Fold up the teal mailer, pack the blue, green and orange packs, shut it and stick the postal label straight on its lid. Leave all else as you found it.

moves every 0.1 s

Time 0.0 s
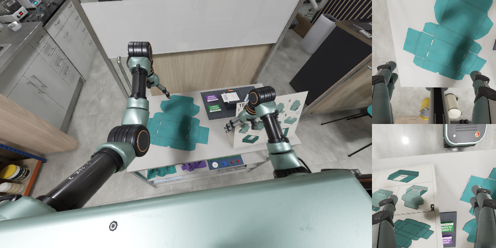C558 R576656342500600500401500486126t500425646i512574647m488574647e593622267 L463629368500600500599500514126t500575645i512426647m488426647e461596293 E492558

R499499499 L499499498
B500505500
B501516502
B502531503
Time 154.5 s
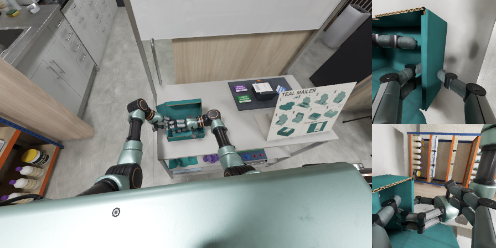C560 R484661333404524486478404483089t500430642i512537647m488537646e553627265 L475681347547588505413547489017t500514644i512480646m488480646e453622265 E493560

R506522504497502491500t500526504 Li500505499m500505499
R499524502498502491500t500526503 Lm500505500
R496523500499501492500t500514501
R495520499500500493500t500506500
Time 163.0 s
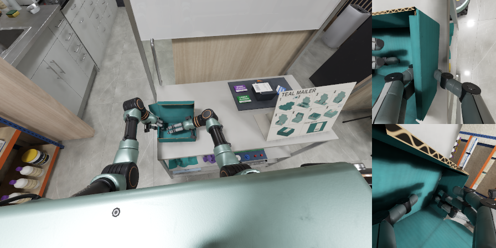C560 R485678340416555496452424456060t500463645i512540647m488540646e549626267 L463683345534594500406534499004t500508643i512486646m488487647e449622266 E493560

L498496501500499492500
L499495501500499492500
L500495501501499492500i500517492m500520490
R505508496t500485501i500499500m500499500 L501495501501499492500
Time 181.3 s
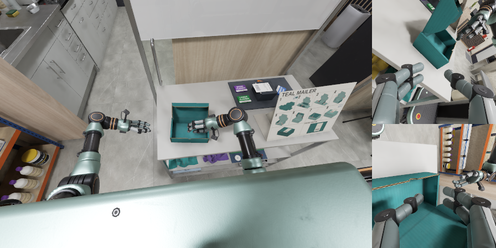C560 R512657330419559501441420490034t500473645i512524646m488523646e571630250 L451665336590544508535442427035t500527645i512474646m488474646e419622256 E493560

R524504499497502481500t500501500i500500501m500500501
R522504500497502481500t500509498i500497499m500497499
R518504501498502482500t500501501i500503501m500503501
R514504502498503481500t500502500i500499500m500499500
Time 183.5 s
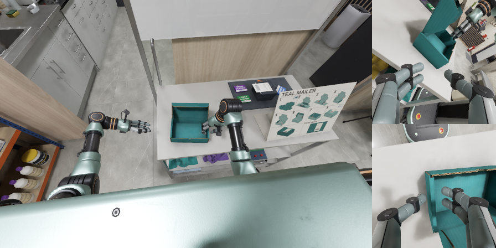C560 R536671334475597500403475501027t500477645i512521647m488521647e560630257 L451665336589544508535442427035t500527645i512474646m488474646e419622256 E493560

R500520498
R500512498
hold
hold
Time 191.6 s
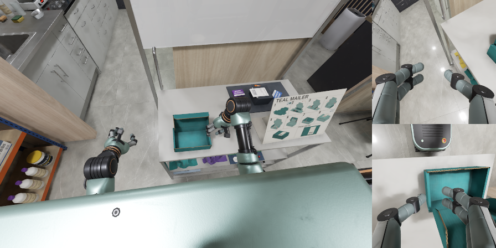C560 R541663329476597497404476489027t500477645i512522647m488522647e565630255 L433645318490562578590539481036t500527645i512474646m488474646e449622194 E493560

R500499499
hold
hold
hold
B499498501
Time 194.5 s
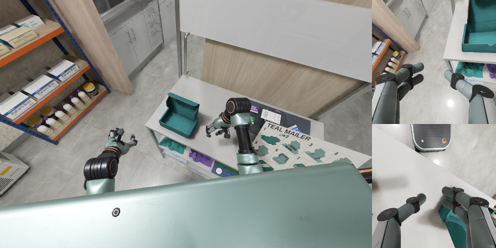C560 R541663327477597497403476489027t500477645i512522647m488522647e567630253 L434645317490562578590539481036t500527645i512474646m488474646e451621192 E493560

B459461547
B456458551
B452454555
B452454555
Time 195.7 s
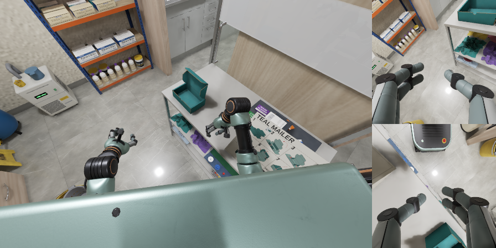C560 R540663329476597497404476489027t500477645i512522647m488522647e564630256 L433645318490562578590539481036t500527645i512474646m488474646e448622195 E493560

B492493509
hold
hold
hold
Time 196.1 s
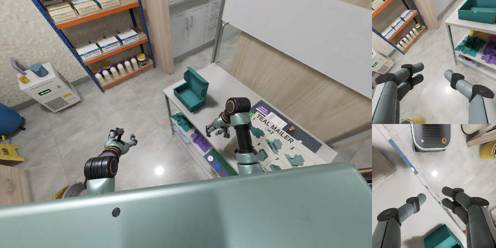C560 R540663329476597497404476489027t500477645i512522647m488522647e564630256 L433645318490562578590539481036t500527645i512474646m488474646e448622195 E493560

hold
hold
R514492512501505499500t500498500i500502500m500502500
R524485527502509498500t500490500i500510500m500510500
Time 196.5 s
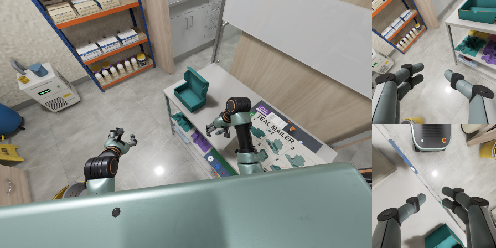C560 R542662331477597498403477491028t500477645i512522647m488522647e567630257 L433645318490562578590539481036t500527645i512474646m488474646e449622194 E493560

R529482535502511498500t500482500i500518500m500518500
R529483535502511498500t500481500i500519500m500519500
R529483533502511498500
R528482532502511498500
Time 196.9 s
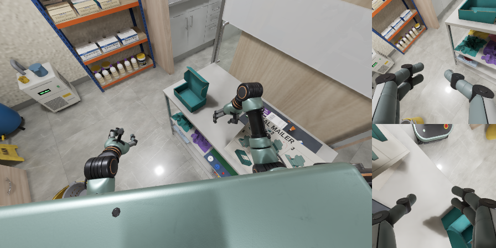C560 R555655346480598504402480506066t500458645i512541647m488540647e579625269 L433645317490562578590539481036t500527645i512474646m488474646e449622194 E493560

R529481533502511498500m500503500
R529482533502511497500
R530484531503511497500
R531486528503511497500
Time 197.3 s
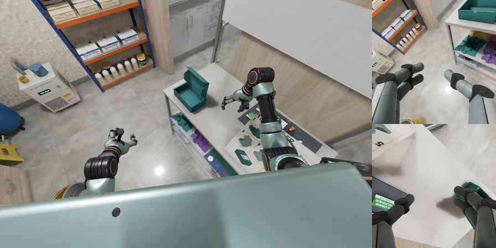C560 R568648361485598510404483522070t500456645i512543647m488543647e587618281 L433645317490562578590539481036t500527645i512474646m488474646e449622194 E493560

R533488522503513497500
R535491516503514497500
R538495509503516497500
R540498504503517497500
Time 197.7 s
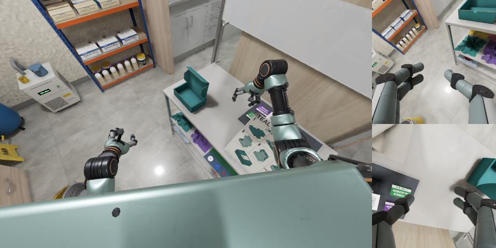C560 R583645369491598516410485541070t500456645i512543647m488543647e595613284 L433645317490562578590539481036t500527645i512474646m488474646e449622194 E493560

R541501500504517496500
R542502498504518496500
R543503496503518496500
R544503496503518496500
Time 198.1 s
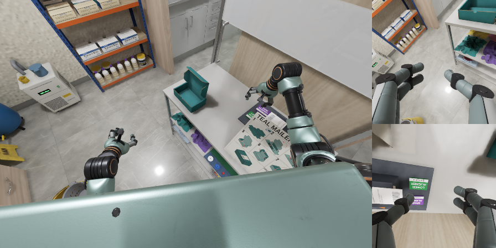C560 R599646369500598521421487560070t500456645i512543647m488543647e606609280 L433645317490562578590539481036t500527645i512474646m488474646e448622194 E493560

R544502497504518496500
R544502497504518496500
R543503497503518496500
R542503497503517496500
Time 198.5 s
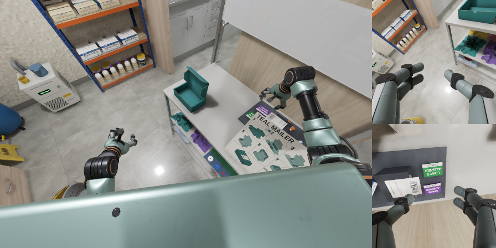C560 R621648368513596524442488580070t500456645i512543647m488543647e614604276 L433645317490562578590539481036t500527645i512474646m488474646e448622194 E493560

R541504494503518496500
R538505490503517496500
R536508485503515496500
R534511479503514497500
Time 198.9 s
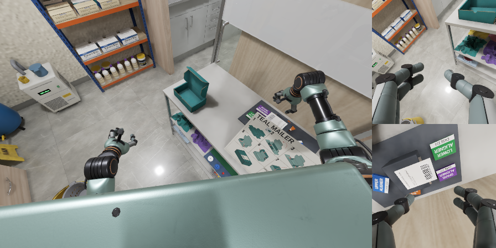C560 R638651365524594523463487592070t500456645i512543647m488543647e620600272 L433645317490562578590539481036t500527645i512474646m488474646e448622194 E493560

R530514473503512497500
R527516469502511497500
R525518466502511498500
R524519464502511498500
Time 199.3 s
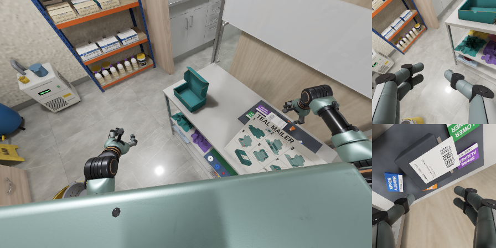C560 R651658352532592522479484597070t500456645i512543647m488543647e628594261 L433645317490562578590539481036t500527645i512474646m488474646e448622194 E493560

R523518465502510498500
R523518464502510498500
R523519464502510498500
R524519464502511498500
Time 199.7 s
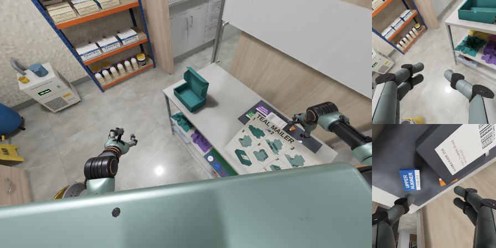C560 R661666339537591520492482598070t500456645i512543647m488543647e635585252 L433645317490562578590539481036t500527645i512474646m488474646e448622194 E493560

R524519464501511498500
R522517467501510498500
R514511478501506498500
hold
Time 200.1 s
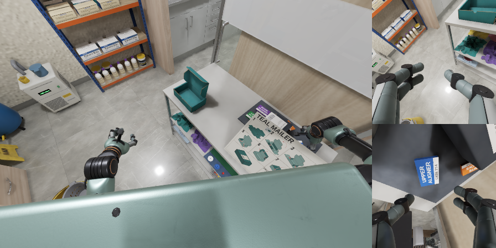C560 R671675325542589516507480598070t500456645i512543647m488543647e636581248 L433645318490562578590539481036t500527645i512474646m488474646e448622194 E493560

hold
R499498500
hold
hold
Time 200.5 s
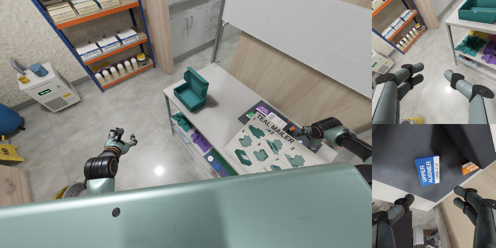C560 R672674325543589516507480598070t500456645i512543647m488543647e637581248 L433645317490562578590539481036t500527645i512474646m488474646e448622194 E493560

R498499499
R497498499
hold
hold
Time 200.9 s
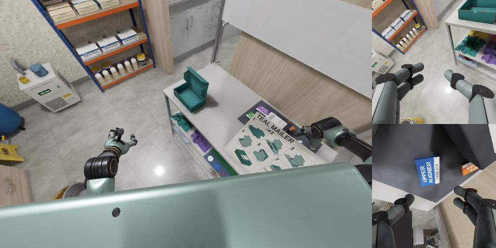C560 R671674325543589516507480598070t500456645i512543647m488543647e637581248 L433645318490562578590539481036t500527645i512474646m488474646e448622194 E493560

hold
R504507501496499505500t500497500i500503500m500502500
R508517502492498509500
R507523503491498511500t500498500i500502500m500502500
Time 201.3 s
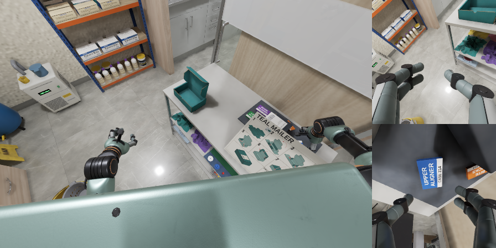C560 R673679325534593509506488599074t500454645i512545647m488544647e633588251 L433645318490562578590539481036t500527645i512474646m488474646e448622194 E493560

R505524503491498511500
R502528502493499510500
R500532501494499507500
R498528499496499504500
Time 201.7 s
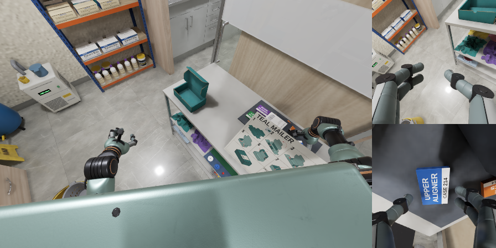C560 R674691326522598501506498600075t500454645i512545647m488545647e622600265 L433645317490562578590539481036t500527645i512474646m488474646e448622194 E493560

R498519499
R500509498
R500502498500500500500
hold
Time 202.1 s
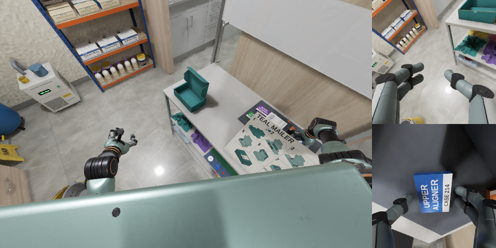C560 R674696327520598500505499600075t500454645i512545646m488545647e619602271 L433645318490562578590539481036t500527645i512474646m488474646e449622194 E493560

Rt500503500i500497500m500498500
Rt500511500i500489500m500489500
Rt500512500i500488500m500488500
Rt500511500i500488501m500488500
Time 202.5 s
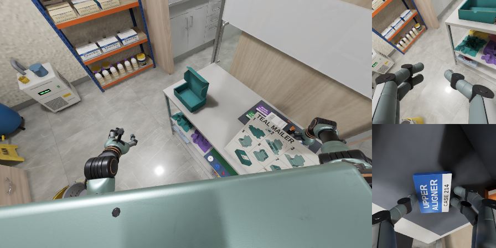C560 R674696327520598501505498600059t500463645i512542646m488536647e619602271 L433645317490562578590539481036t500527645i512474646m488474646e449622194 E493560

Rt500505500i500488500m500495500
Rt500506499i500494500m500495499
Rt500515496i500487498m500487497
Rt500524493i500480497m500480495
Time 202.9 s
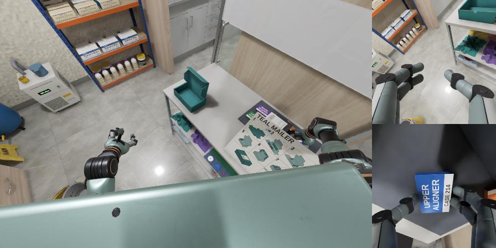C560 R674696327520598501505498600053t500467645i512539646m488536647e619602271 L433645317490562578590539481036t500527645i512474646m488474646e449622194 E493560

Rt500523493i500480497m500478495
Rt500524493i500482497m500475494
Rt500523493
Rt500522494i500483498
Rt500521495i500484498m500476495
R500500496t500520495
R500491496499501499500i500485498m500477495 L501499498
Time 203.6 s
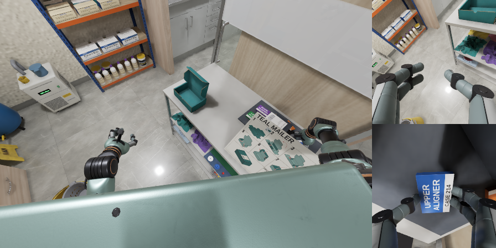C560 R674696326520598500505499600051t500468645i512537646m488535647e619602271 L433645317490562578590539481036t500527645i512474646m488474646e449622194 E493560

R500480495500501498500 L503498497501500501500
R500472496503500495500 L502498496
R497471495506500492500t500519495i500487498m500479495
R493471495508500490500 L499499498
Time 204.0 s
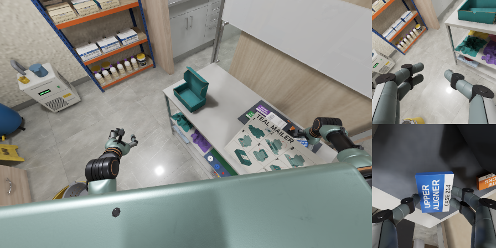C560 R673685325529595505506493600051t500468645i512536646m488535647e626597258 L434645317489561578590540481036t500527645i512474646m488474646e451621193 E493560

R490469497509500488500i500488498
R486467499510499487500t500518495m500480495
R476469506506498493500t500518495i500485498m500485497
R466472512501497499500t500517496i500486498m500487498
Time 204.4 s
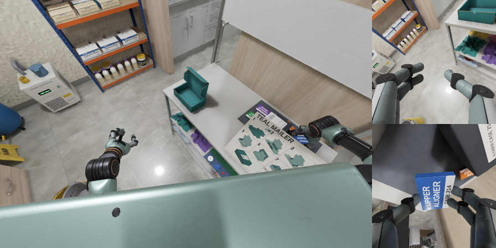C560 R666672327542589516501482598049t500469645i512537646m488531646e637581249 L434645317489561578590540481036t500527645i512474646m488474646e452621194 E493560

R461473516498496501500t500516496
R460475518497495502500t500515496i500487498m500488497
R458475519498495502500t500514496m500488497
R460476517498496502500t500513497i500488498m500489497
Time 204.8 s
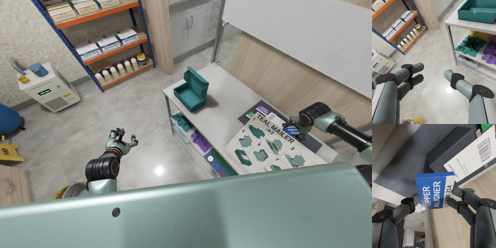C560 R649662334539591516495485599049t500468645i512538646m488531646e637578251 L434645317489561578590540481036t500527645i512474646m488474646e452621193 E493560

R475484510m500489498
R490493504499499501500
hold
hold
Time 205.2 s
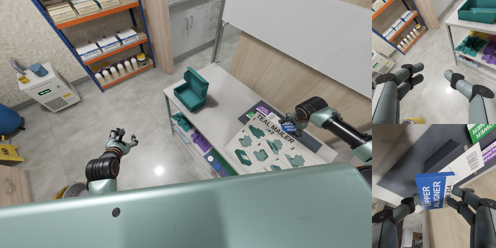C560 R644659336537591515494486599049t500468645i512538646m488531647e636582252 L434645317489561578590540481036t500527645i512474646m488474646e452621193 E493560

hold
hold
L497500499
L496500499
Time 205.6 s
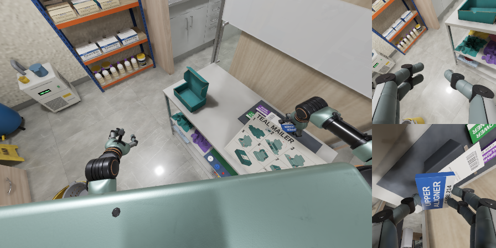C560 R644659336537591515494486599049t500468645i512538646m488531647e636582252 L434645317489561578590540481036t500527645i512474646m488474646e451621193 E493560

L497500500
hold
hold
hold
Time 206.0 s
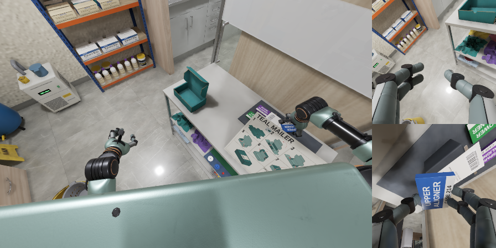C560 R645659336537591515494486599049t500468645i512538646m488531647e636582252 L433645317489561578590540481036t500527645i512474646m488474646e450621193 E493560

B503501504
B513503516
B527507534
B540511549
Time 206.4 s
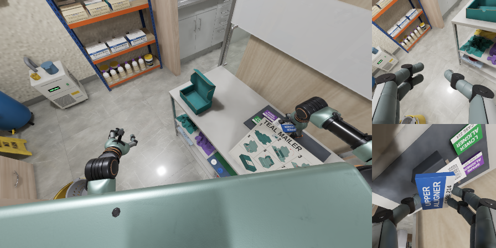C560 R644659337537591516494485599049t500468645i512538646m488531647e636582251 L433644318489561579590541482036t500527645i512474646m488474646e449622196 E493560

L496504507499501499500 B548513559
L496503506 B550514561
B545513557
B535510545
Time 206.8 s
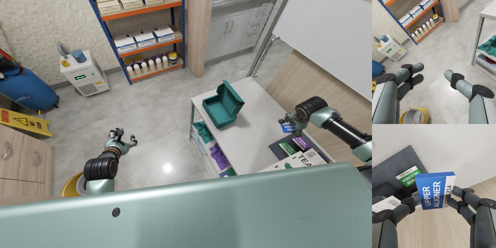C561 R645659335538591514494487599049t500468645i512538646m488531647e638582245 L434646316490562578590539480036t500527645i512474646m488474646e449621189 E493560

B520505528
hold
hold
hold
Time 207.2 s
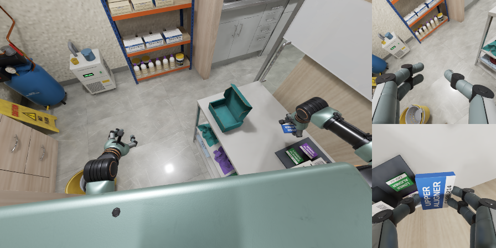C560 R645659336538591515494486599049t500468645i512538646m488531647e636580253 L434644316490561579590540480036t500527645i512474646m488474646e448621193 E493560

hold
hold
hold
hold
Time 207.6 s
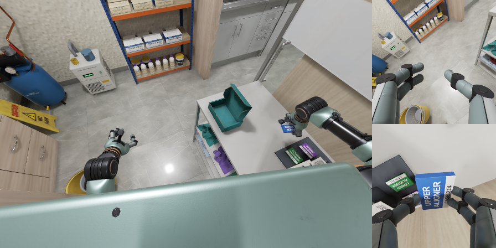C560 R645659336538591515494486599049t500468645i512538646m488531647e636582252 L434645317490562578590540480036t500527645i512474646m488474646e449621192 E493560

hold
R500498497
hold
R492500500500499500500
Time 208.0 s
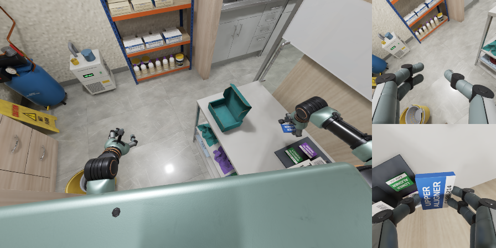C560 R644659336537591515494486599049t500468645i512538646m488531647e636582253 L433645317490561578590540480036t500527645i512474646m488474646e448621194 E493560

R472503503499497501500
R455505504498496501500
R450506504497496501500
R450506504497495501500
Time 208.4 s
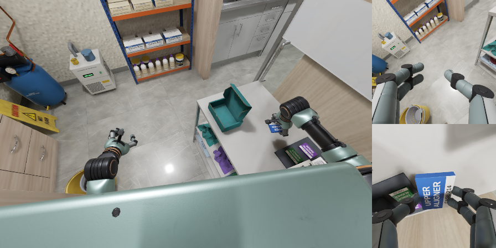C560 R626662338535593514488489599049t500468645i512538646m488531647e627598252 L433645317490561578590540480036t500527645i512474646m488474646e449621193 E493560

R450506504498495501500
R451506504498496501500
R449506504498495502500
R450506504498495502500
